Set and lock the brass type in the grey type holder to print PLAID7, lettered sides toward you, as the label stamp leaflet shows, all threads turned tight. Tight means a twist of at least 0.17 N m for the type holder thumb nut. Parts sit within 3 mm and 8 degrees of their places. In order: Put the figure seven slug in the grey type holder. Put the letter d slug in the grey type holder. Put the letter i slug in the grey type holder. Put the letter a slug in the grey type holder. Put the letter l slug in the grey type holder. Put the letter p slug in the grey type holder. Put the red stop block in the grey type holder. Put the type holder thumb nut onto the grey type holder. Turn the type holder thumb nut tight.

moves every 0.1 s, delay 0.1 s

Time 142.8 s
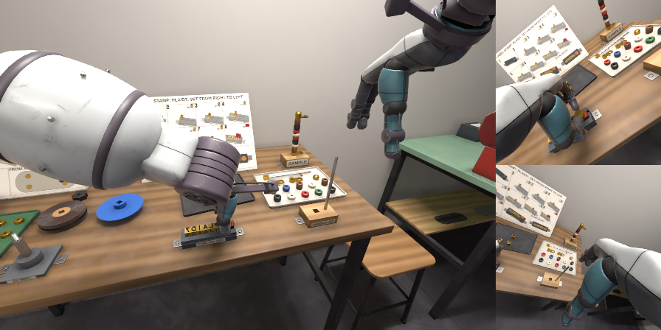C528 R558535349500600501502499600119t521486652i530630654m506630655e653527274 L487595355499600505505505400007t524463633i527425635m509445585e390492303

L500501501500545498500t501493498i501507498m500500497
L500501501500537498500i501507497e476503481
L500502500500531499500t500492497i501508497m500499498
L500502500499530499500
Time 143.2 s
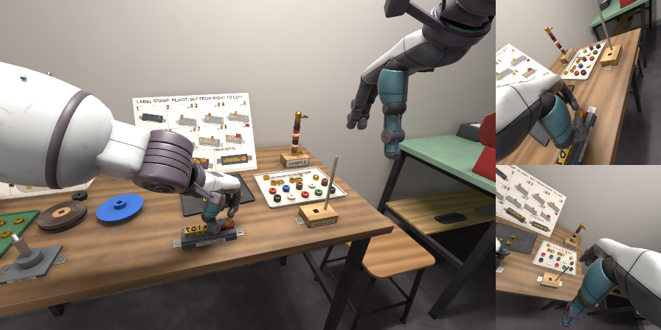C528 R558535349500600501502499600119t521486652i530630654m506630655e653527274 L487595356502600505447506415007t525462633i526425636m509445582e374495293

L500502500499527499500t501492497i502509496m500499498e499495495
L500502501499524499500e494508499
L500502501500522499500e487525502
L501502501500522499500m500500498e483539505
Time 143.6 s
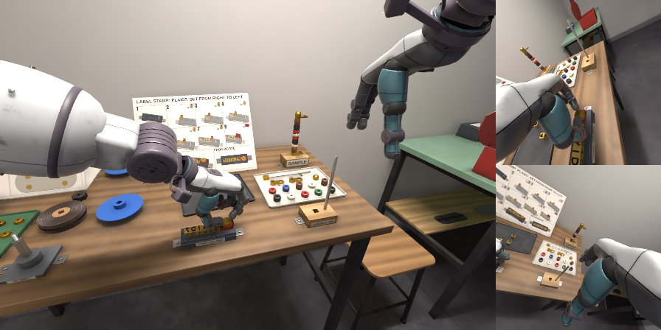C528 R558535349500600501502499600119t521486652i530630654m506630655e653527274 L488594356504600504420506440008t524462633i527425636m509444580e372494291

L501502500499522500500e483548507
L501502500499523500500
L501502500499526500500
L501502500499530499500
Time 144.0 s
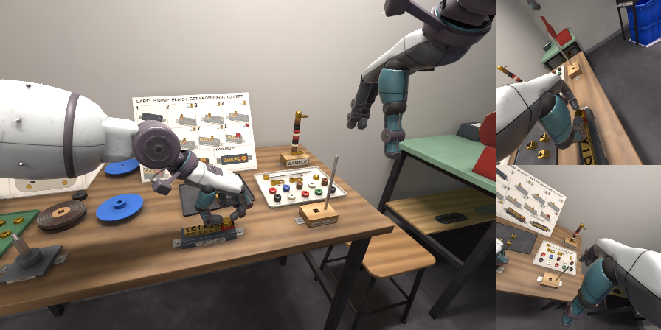C528 R558535349500600501502499600119t521486652i530630654m506630655e653527274 L488594356505600503405505469008t524462633i527425636m509444579e367510293

L502502500499532499500
L502502499499536499500e516529521
L502502499499543500500
L502502499499550501500e536521533
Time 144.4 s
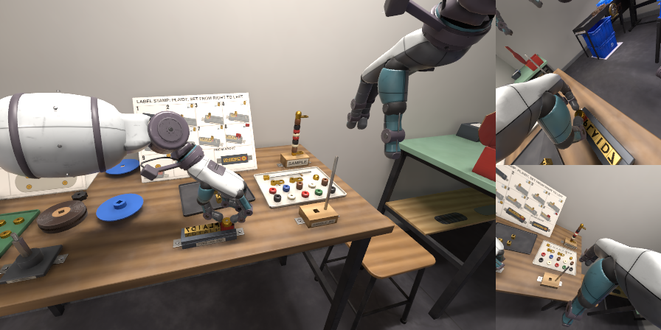C528 R558535349500600501502499600119t521486652i530630654m506630655e653527274 L489595356506600501402506517007t524462633i527425636m509444579e369525299

L502502498499555501500e548516538
L503502498499558501500e555510538
L502502498499559501500e558504535
L502502497500560501500e558495530
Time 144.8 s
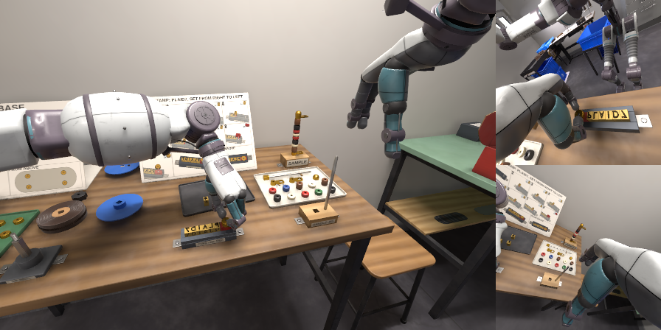C528 R558535349500600501502499600119t521486652i530630654m506630655e653527274 L489595355505600497442505581008t525462633i527425636m509444579e385532313

L501502497500560502500e556490525
L500501497501559502500e549487519
L500501497501559502500e548466513
L499501498501557503500e544452506
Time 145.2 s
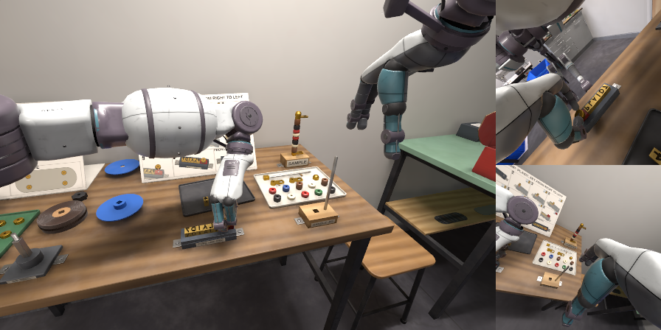C528 R558535349500600501502499600119t521486652i530630654m506630655e653527274 L489595354502600496522503597008t525463633i527425635m509444579e406529323

L499500498501549503500e536453501
L499500499501536502500
L499500499500519501500e509487499
L500500500500507501500
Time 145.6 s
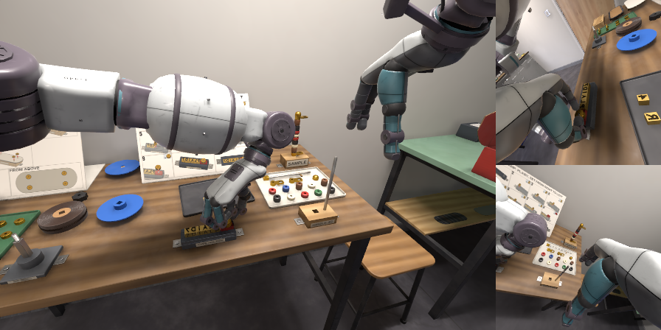C528 R558535349500600501502499600119t521486652i530630654m506630655e653527274 L489595353498600498575503567008t526462634i527425636m509444579e418514324

hold
hold
hold
Le496512502
Le494518503
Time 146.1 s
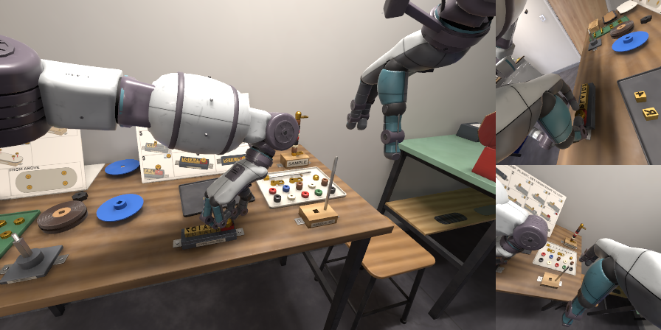C528 R558535349500600501502499600119t521486652i530630654m506630655e653527274 L489595353497600498576504565008t525462634i527425636m509444579e419512324

Le492522503
Lt500494497i500506497e495518503
L500500500500498500500t500499499i500501499
L500500500501496500500t500501500i500499500
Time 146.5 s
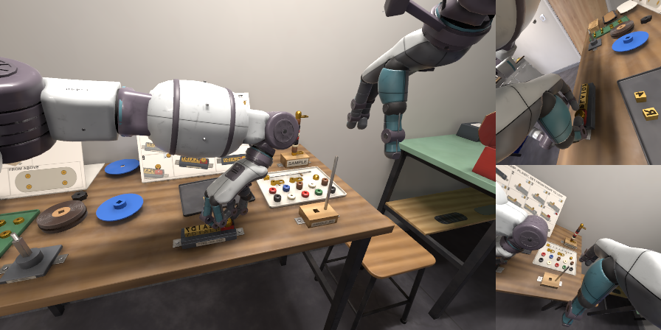C528 R558535349500600501502499600119t521486652i530630654m506630655e653527274 L489595353497600498576504565008t525462634i527425636m509444579e417519325

L501500500501491501500
L501500500500484500500t500502500i500498500
L501501501499474500500t500503500i500495500m500501504
L500501502499463499500t500504500i499494500m500502508e488506498
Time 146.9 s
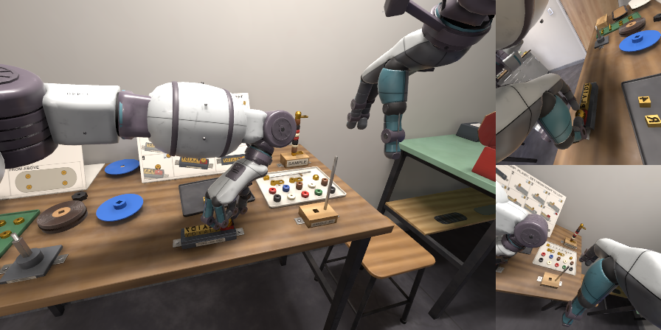C528 R558535349500600501502499600119t521486652i530630654m506630655e653527274 L489595353497600498567503574009t525463633i527424636m509444579e416521325

L501501502499452499500t499502500m500502509
L500500503500444499500t499500500m500500509e467506490
L499501503499441499500e458505485
L499500503499440498500t500499500m500499504e450502479
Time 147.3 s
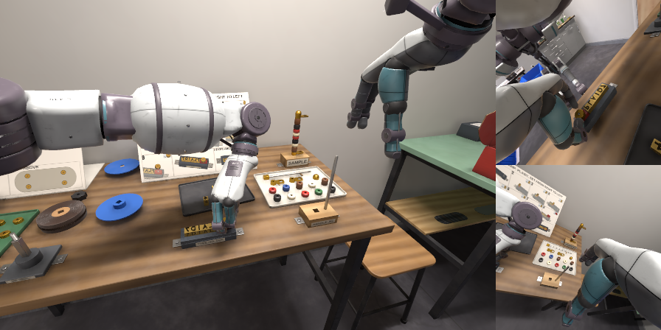C528 R558535349500600501502499600119t521486652i530630654m506630655e653527274 L490595354499600497510503599014t524466633i526418636m509446588e408524323

L499500502500440498500e445501474
L498500502500440498500e442497469
L497499502500440498500e444492464
L497498502501442498500e448485461
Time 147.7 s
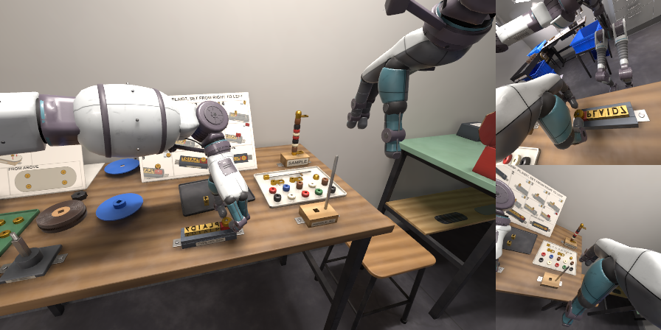C528 R558535349500600501502499600119t521486652i530630654m506630655e653527274 L490595355502600497432503574013t524465633i526418636m509445592e388523313

L497500500501447498500e457481463
L498499500501452497500e469474467
L499498500501459497500
L499499499502467498500e492465479
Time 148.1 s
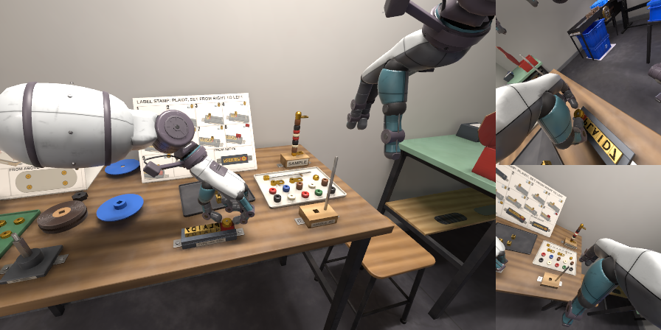C528 R558535349500600501502499600119t521486652i530630654m506630655e654527274 L489595356504600499400504506013t524465633i526418636m509445592e372515300

L499500499502472499500e503455483
L499500499501474500500
L499500499501475500500
L498499499501478500500e537435489
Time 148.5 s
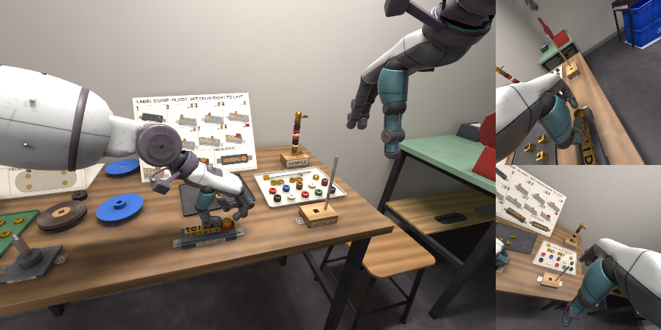C528 R558535349500600501502499600119t521486652i530630654m506630655e653527274 L488595356505600502407505464013t524465633i526418636m509445592e373497293

L498499499501486500500e527457492
hold
hold
hold
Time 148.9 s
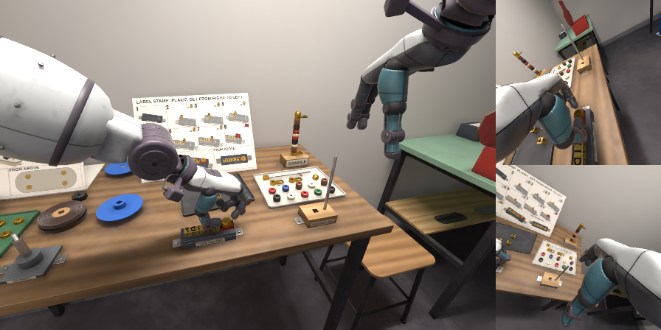C528 R558535349500600501502499600119t521486652i530630654m506630655e653527275 L487595356505600503417506445013t524465633i526418636m509445592e382480290

hold
hold
L502500500500501500500t500498500i500503500e496505501
L501500500500502500500t500496500i501506500e491512502
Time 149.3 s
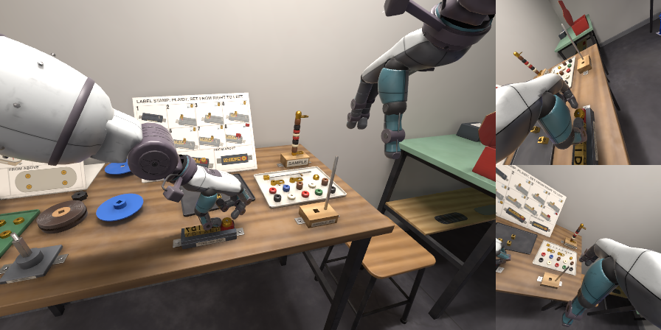C528 R558535349500600501502499600119t521486652i530630654m506630655e653527274 L488595356505600504417506445013t524465633i526418636m509445592e383480290

L500500500500503500500t500496500e486518502
L500500500500504500500i501506500e483524503
L501501500500508500500t500503500i501506500e477538505
L501501500500513500500t500501499i500502499e474548506
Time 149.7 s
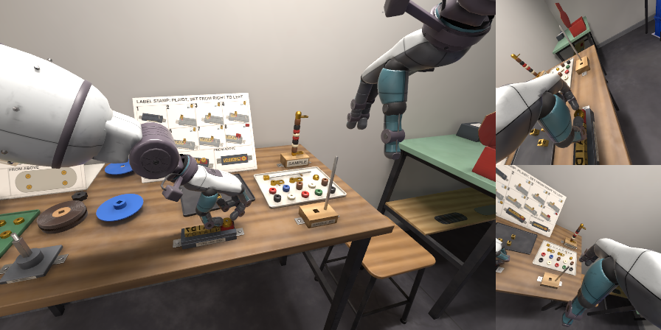C528 R558535349500600501502499600119t521486652i530630654m506630655e653527274 L488595356505600504414506448007t524462634i527424636m509445592e378487291

L501501501500520500500t500498498i500502498m500500498
L501501500499525500500i500502498m500500497
L501501500499530499500t500496499i500504499m500500496
L502501500499536499500t500496499i501505498m500500496e502544518
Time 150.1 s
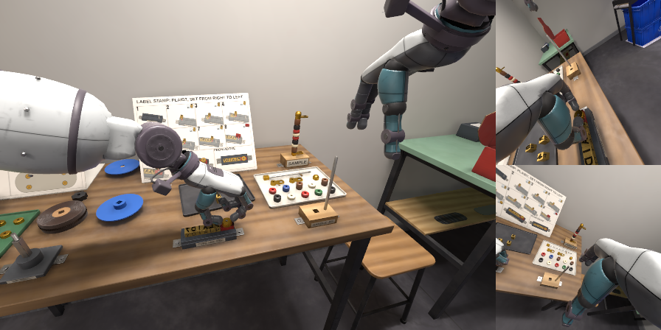C528 R558535349500600501502499600119t521486652i530630654m506630655e653527274 L489595356504600503404505472008t524463633i527426635m509445591e369507294

L502501500499540500500t500495499m500500496
L503501500499545500500t500494498i501507497m500500496e525529529
L502502499499551500500m500500497
L503502499499556500500t500493498i501508497m500500497e547516537
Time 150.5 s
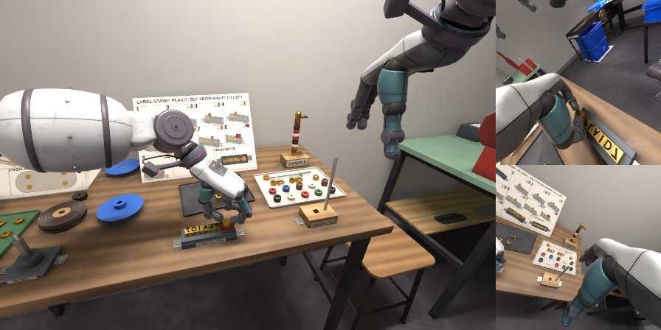C528 R558535349500600501502499600119t521486652i530630654m506630655e653527274 L489595356505600500404505526007t524463633i527426636m509445585e373523303

L503502499500558501500t501493497m500500497
L503502498500558501500e556503533
L502502498500558502500t501491497i502509496m500500498e557497529
L502502498500558502500e556490524
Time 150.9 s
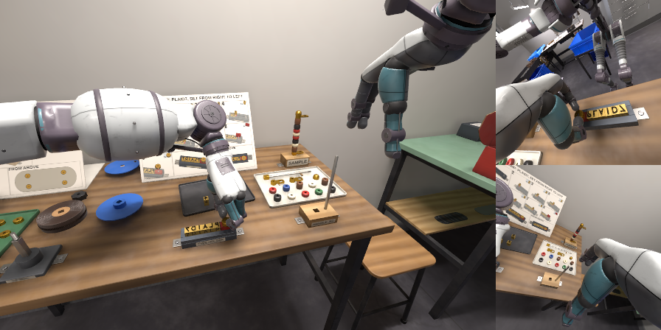C528 R558535349500600501502499600119t521486652i530630654m506630655e653527274 L489595354505600497452505588007t525463633i527426636m509445582e392528316

L501501498501558502500t500491496m500499498e550489519
L501501498501558502500e546475513
L500501498501558503500e541464506
L500501498502552503500e537456501
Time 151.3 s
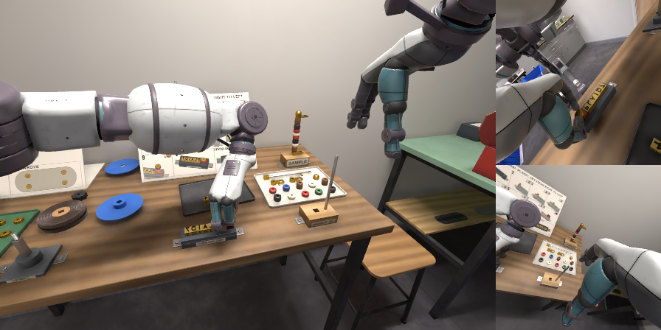C528 R558535349500600501502500600119t521486652i530630654m506630655e653527274 L489594353501600496532504595008t525463633i527426636m509444580e411523323

L500501498502543502500e524466498
L501500499501529502500
hold
L501500500501504501500
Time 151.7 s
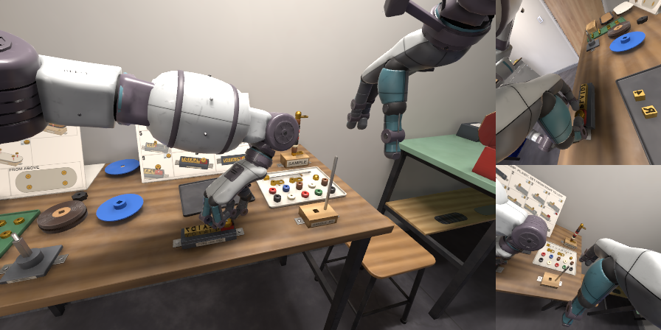C528 R558535349500600501502499600119t521486652i530630654m506630655e653527274 L489595353497600498580504560008t525463633i527426636m509444580e420510323

hold
L501500500500500500500
hold
hold
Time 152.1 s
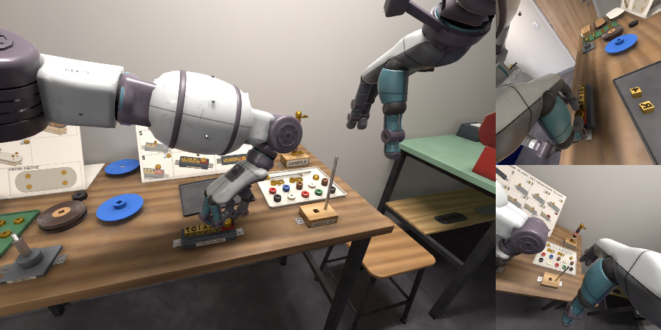C528 R558535349500600501502499600119t521486652i530630654m506630655e653527274 L489595353497600498582504557008t525463633i527426636m509444580e420510323

hold
hold
L501500499501499501500t500495498i501505498
L502500499502497501500t500499500i500501500
L502500499501492500500t500501500i500499500
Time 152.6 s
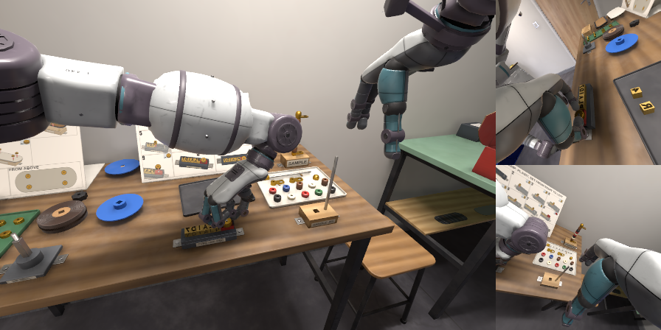C528 R558535349500600501502499600119t521486652i530630654m506630655e653527274 L489595353497600498582504558008t525463633i528426636m509444580e420510323

L502500500501487500500
L501501502500478500500t500502500i500498500e497503500
L502501502500468500500t500503500i499496500m500501503
L501501502500456500500t500504500i499492500m500501506e486506498
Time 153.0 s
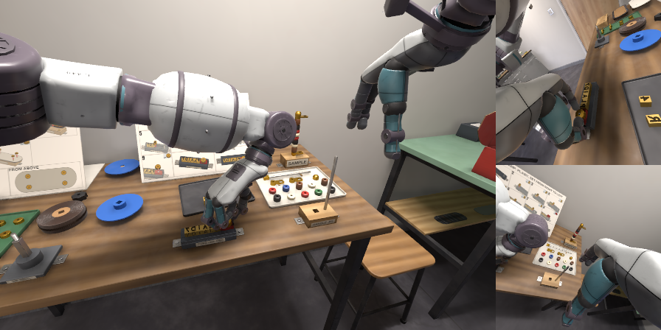C528 R558535349500600501502499600119t521486652i530630654m506630655e653527274 L489595353497600497565504575010t525464633i527424636m509444580e420511324

L501501502500448499500t500502500i499494499m500501509
L500500503500444499500t499500500i499497499m500500507e466506491
L499501503499443499500m499500506e460504487
L499500503499443499500t500499500m499500504e449514483
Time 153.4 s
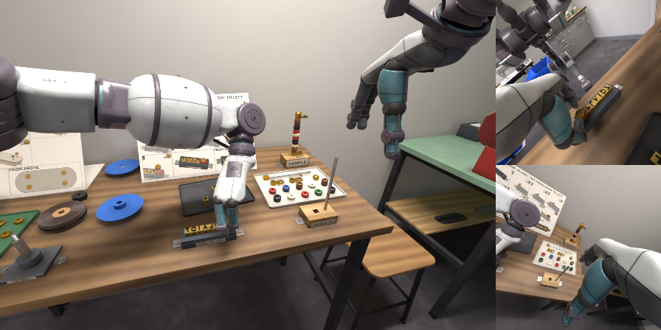C528 R558535349500600501502499600119t521486652i530630654m506630655e653527274 L490595354499600497498503600014t524466633i526418635m509445589e411515322

L499501502500444498500t500499500
L497500503500444498500m500500502
L497499502501443498500
L497499501501443498500
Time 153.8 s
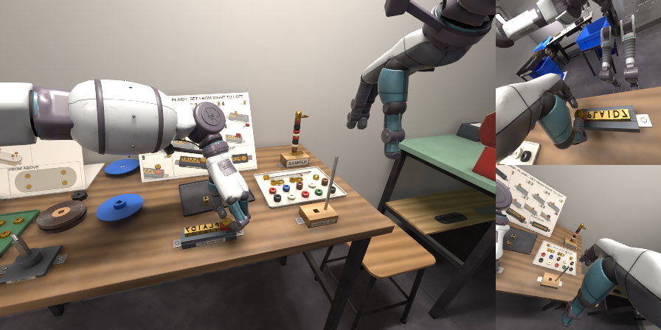C528 R558535349500600501502499600119t521486652i530630654m506630655e653527274 L490595355502600497427504569013t524465633i526418635m508446592e391518313

L498499501501445498500
L498499500501451498500e468476467
L499499500502458498500e482464472
L499499500502463498500e496454477
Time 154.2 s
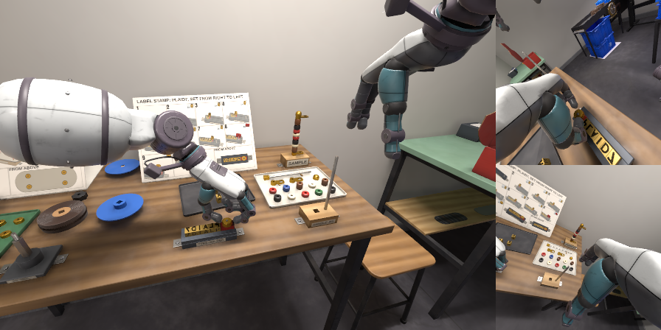C528 R558535349500600501502499600119t521486652i530630654m506630655e654527274 L489595356504600500400504502013t524465633i526418635m508446593e374513300

L499500499501467499500
L498500499501471499500
L498499499502478500500
L499499499502489500500
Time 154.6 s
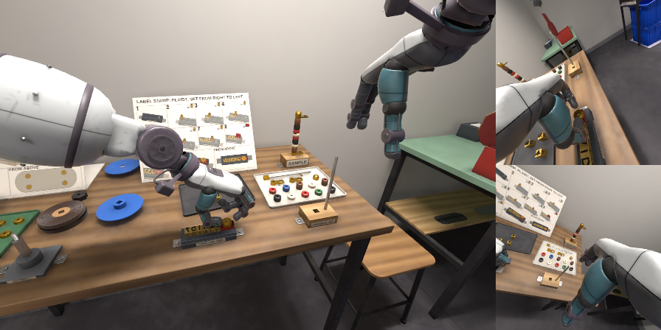C528 R558535349500600501502499600119t521486652i530630654m506630655e653527274 L488595356505600502409505459013t524465633i526418635m508446593e376492293

hold
L499501500500500500500
L499500501
hold
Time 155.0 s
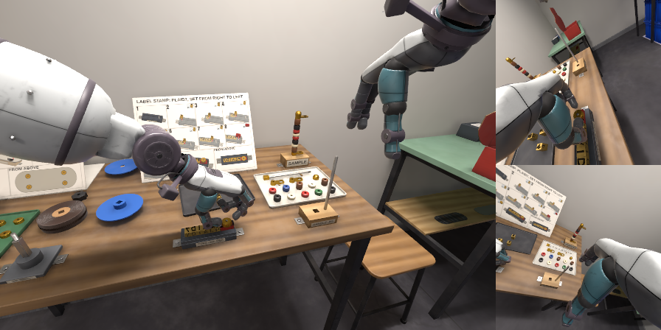C528 R558535349500600501502499600119t521486652i530630654m506630655e653527274 L488595356505600503412506453013t524465633i526418635m508446593e381483291

Lt500498500i500503500e496504500
L500500500500501500500t500496500i501505500
L498500500500502500500t500496500e490514501
L498500501500503500500t500502500i501505500e486519501
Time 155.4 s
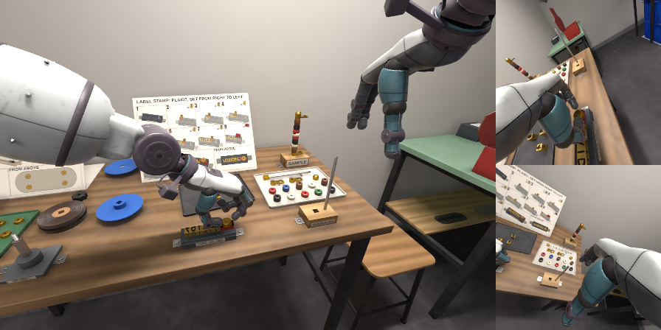C528 R558535349500600501502499600119t521486652i530630654m506630655e653527274 L488595356505600503411506454010t524463633i526421635m508446593e380485291

L500501501500506500500i500505501e484528504
L502501500500510500500t500502500i499500500e480540506
L501501500500516500500t500497499i500502499m500500499
L500501500500525500500m500500497
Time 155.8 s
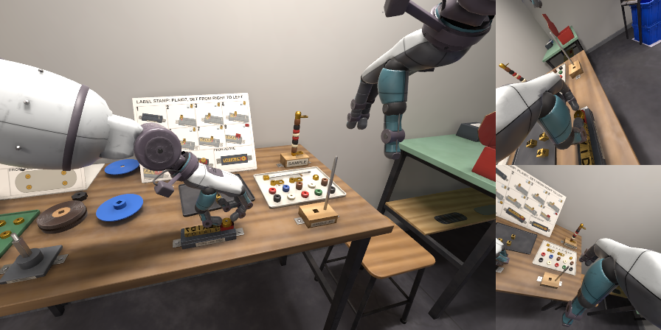C528 R558535349500600501502499600119t521486652i530630654m506630655e653527274 L488595356504600503407505464010t524465634i526424635m508446593e373496292

L501500500499533500500t500496499i500503499
L502501500499539500500t500497499m500500497e506546522
L502501500499544499500t500496499i501505498
L503501499499549500500m500500498e530529532
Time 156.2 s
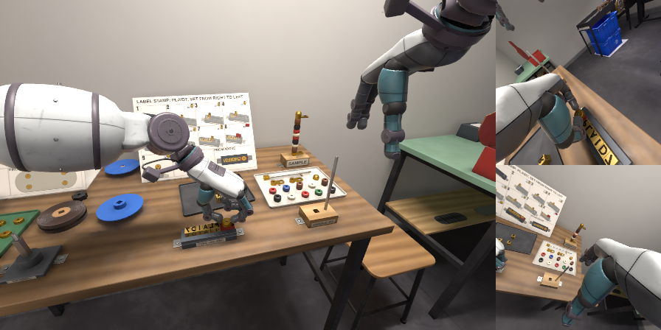C528 R558535349500600501502499600119t521486652i530630654m506630655e653527274 L489595356504600501400504503007t524462633i526424635m508445590e370516298

L503502498499553500500t500495498i501506497m500500498e541519535
L503502498499555501500i501507497
L503502498499556501500t500494497m500500498e553508534
L502501497499557502500t500493497i501508497e556502531
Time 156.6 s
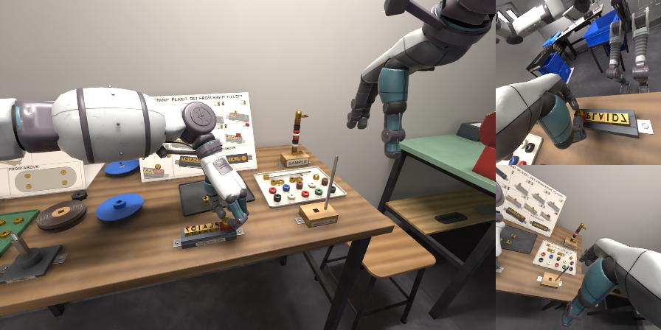C528 R558535349500600501502499600119t521486652i530630654m506630655e653527274 L489595355505600498435505576007t524462633i527425635m508445587e384526311

L502501497500556502500e555494526
L501501498500549502500t500491497m500500499e547489519
L500501498500541502500i502509496
L499501499500529502500t500490497i502510496m500500498e524495508
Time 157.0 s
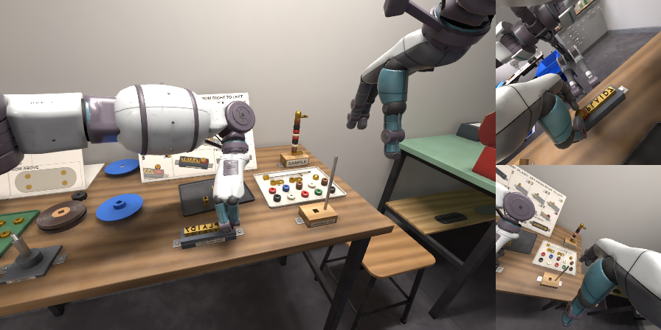C528 R558535349500600501502499600119t521486652i530630654m506630655e653527274 L489595354502600496502504600007t525462633i526425636m508445586e403525321

L500501499500519502500
L500501499t499489495i502511495
L499501499501504501500
hold
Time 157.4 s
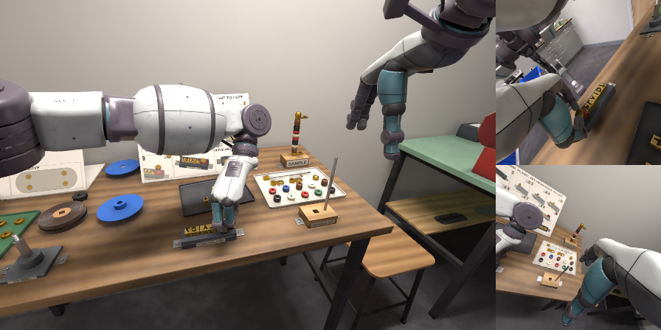C528 R558535349500600501502499600119t521486652i530630654m506630655e653527274 L490595354500600496524504597006t526462634i526425636m508445584e410524324

Lt499487494i503512493m500500499
L500500500500500500500
hold
Lt499486493i502514492m500500498
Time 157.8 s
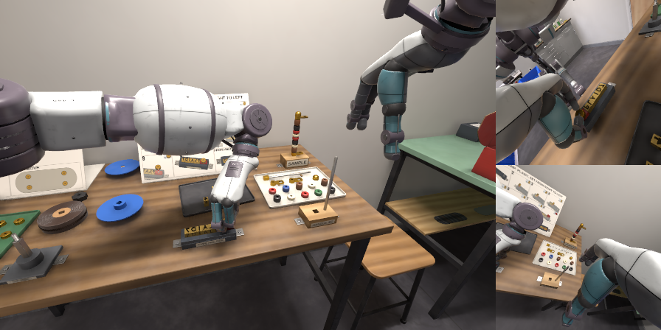C528 R558535349500600501502499600119t521486652i530630654m506630655e653527274 L490595354499600496525504597006t526462634i527425636m508445583e410524324

L499500500
Lt499485493
Lt500493497i502507497
Lt501500500i501500500m500500501
Lt501501500i501499500
Lt500501500
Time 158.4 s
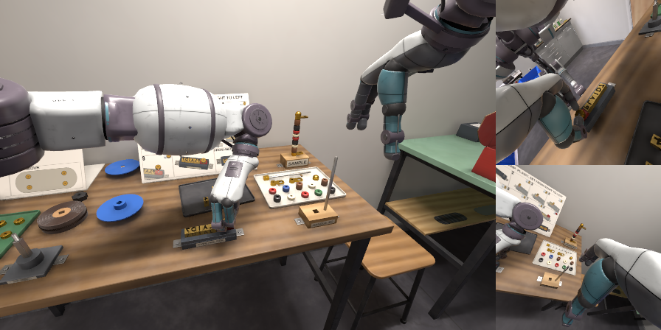C528 R558535349500600501502499600119t521486652i530630654m506630655e653527274 L490595354499600496525504597007t526462634i527425636m509445582e410524324

Lt500502500i500498500
Lt499503500i499495500m500500503
Lt499506500i499493499m500500506
Lt499505500i499493500m500500507
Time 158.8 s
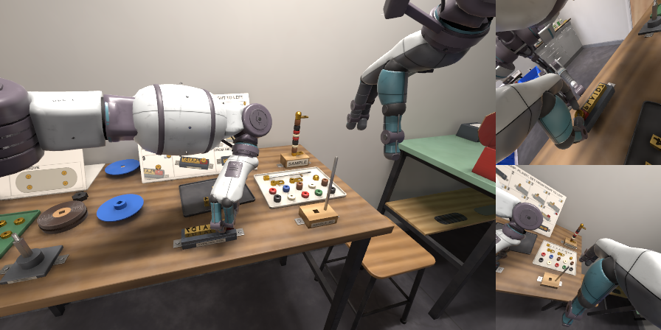C528 R558535349500600501502499600119t521486652i530630654m506630655e653527274 L489595354499600496525504597010t526464634i527423636m508445583e410524324

Lt499502500i499496500m500500506
Lm500500504
Lm500500503
hold
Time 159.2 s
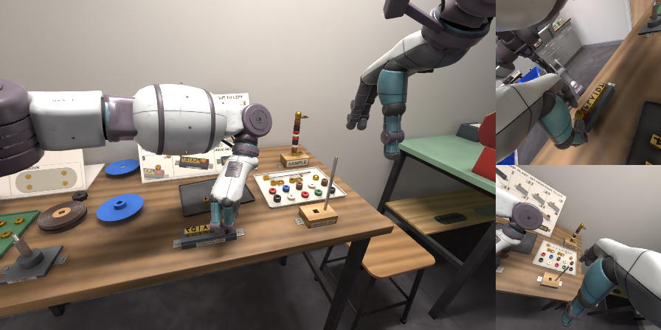C528 R558535349500600501502499600119t521486652i530630654m506630655e653527274 L489595354499600496525504597017t525468634i526416636m508446591e410524324

hold
L500501500
L500502500
hold
L500501500499498500500
L500500500499490500500
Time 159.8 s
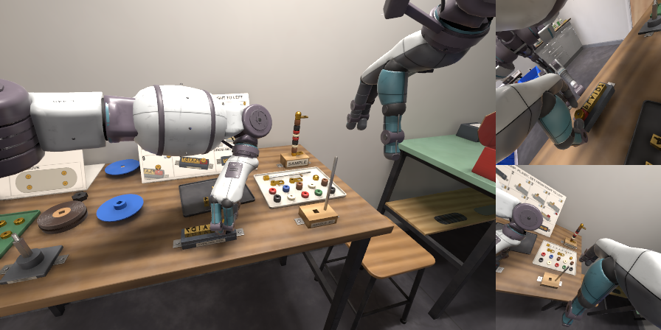C528 R558535349500600501502499600119t521486652i530630654m506630655e653527274 L489596354499600496525504597017t524468634i526416636m508446593e410524324

L500500501500479500500e487502496
L499500502500465500500e475502491
L499500502500453500500e464502486
L498500502500447499500e453500479
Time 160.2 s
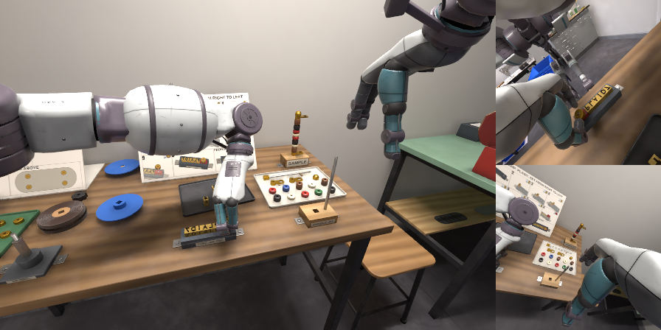C528 R558535349500600501502499600119t521486652i530630654m506630655e653527274 L490596354500600496497504600017t524468634i526416636m508446593e405525322

L498501502500448499500
L498499502500457498500e458498477
L499500501500469498500
L500501500500484498500
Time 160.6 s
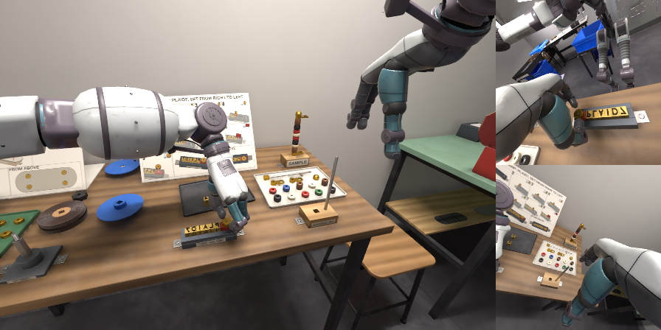C528 R558535349500600501502499600119t521486652i530630654m506630655e654527274 L489596355502600497434504575017t524468634i526416636m508446593e389525314

L500504500500494499500
hold
L500502500
L500501500
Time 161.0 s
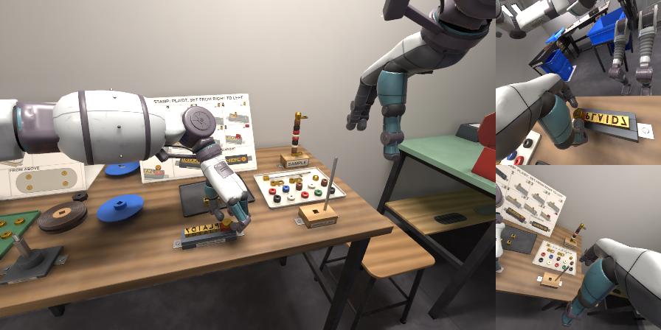C528 R558536349500600501502499600119t521486652i530630654m506630655e653527274 L489597355504600497424505565017t524468634i526416636m508446593e384525311

hold
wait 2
Lt500496500i500504500
Lt500495500i501505500
Li501505500
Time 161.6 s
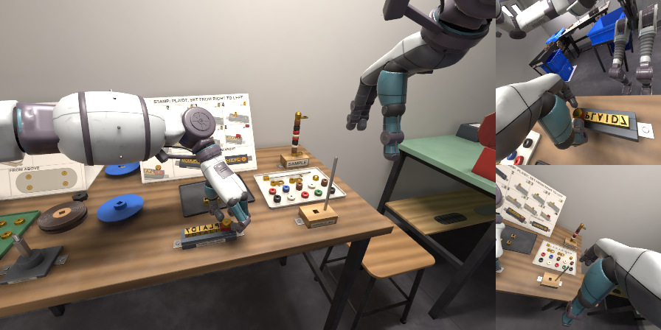C528 R558536349500600501502499600119t521486652i530630654m506630655e653527274 L489597355504600497424505565016t525467634i526417636m508446593e384525311

Lt500502500i501505500
Li500505500
Lt500500499i500502499
L500501500500501500500t500492497i501507496m500500497
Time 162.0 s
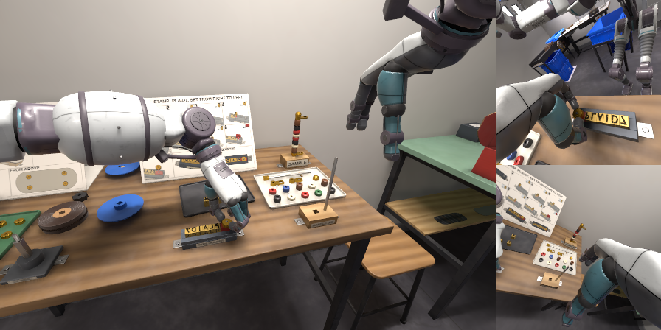C528 R558536349500600501502499600119t521486652i530630654m506630655e653527274 L489597355504600497424505565012t524466634i527423636m508446593e384525311

L500501500500503499500t501486494i502512493m500501496
L500500500500507499500t501486494i502514493
L500499500500511500500t502485494i503515493m500500496e510499506
L501499499500517501500m500500496
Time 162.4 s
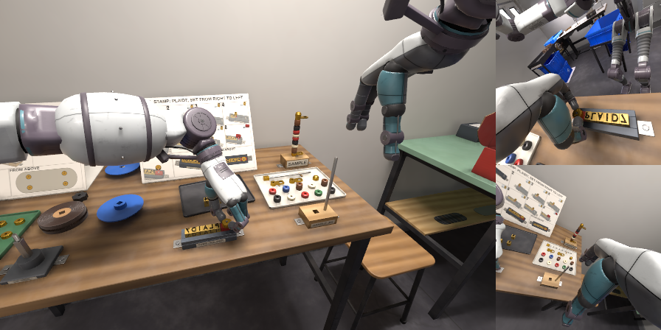C528 R558536349500600501502499600119t521486652i530630654m506630655e653527274 L489598355505600497427506568007t524463632i527424634m509446589e385526312

L501499499500521500500m500500496
L501499499500521500500m500500496e521501512
L500499499500517500500
L500499499500512501500t499486494m500500496
